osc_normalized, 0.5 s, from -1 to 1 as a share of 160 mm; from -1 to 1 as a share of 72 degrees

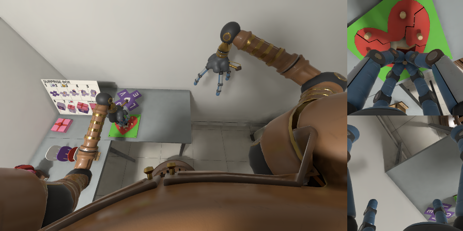R 611 -372 1129, 0 0 -100, 0 100 0, 195, tips 0 -110 179, 109 0 179, 0 109 179, -109 0 179. L 555 288 881, -1 0 -100, 1 -100 0, 7, tips 0 14 179, 14 0 179, 0 -13 179, -13 0 179. Base. Camera 101 -15 1686, 47 -9 -88, -19 -98 0

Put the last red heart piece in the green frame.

[0.000, 0.003, 0.001, 0.000, 0.000, 0.000, -1.00, 0.000, 0.000, 0.000, 0.000, 0.000, 0.000, 0.000, 0.000, 0.000, 0.000, 0.000, 0.000, 0.032, 0.068, -0.213, -0.003, -0.005, 0.141, 1.00, 0.000, 0.000, 0.000, 0.000, 0.000, 0.000, 0.000, 0.000, 0.000, 0.000, 0.000, 0.000, 0.000, 0.000, 0.000]
